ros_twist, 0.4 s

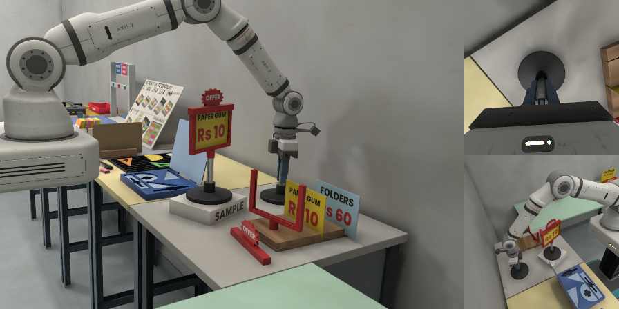R 701 -98 65, 0 0 -100, -37 -93 0, 17. Base. Camera -110 -1063 423, 53 82 -23, 84 -54 4

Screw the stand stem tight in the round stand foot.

twist: {linear: {x: 0.000, y: 0.000, z: 0.002}, angular: {x: 0.00, y: 0.00, z: -1.27}}
gripper: {position: 0.011}
cmd_vel: {linear: {x: 0.000, y: 0.000}, angular: {z: 0.000}}
